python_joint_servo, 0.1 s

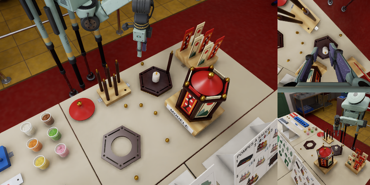R joints -48 118 68 100 58 104 97, 648 -80 244, 0 0 -100, -36 93 0, 33. Torso joints 584. Base. Camera 1018 -648 902, -30 46 -84, 82 57 2
arm.servo_j([-0.835, 2.058, 1.181, 1.748, 1.010, 1.824, 1.694])
arm.gripper.move(0.033)
torso.move(0.584)
base.move(0.000, 0.000, 0.000)

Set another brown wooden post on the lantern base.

arm.servo_j([-0.772, 2.048, 1.131, 1.828, 0.977, 1.822, 1.535])
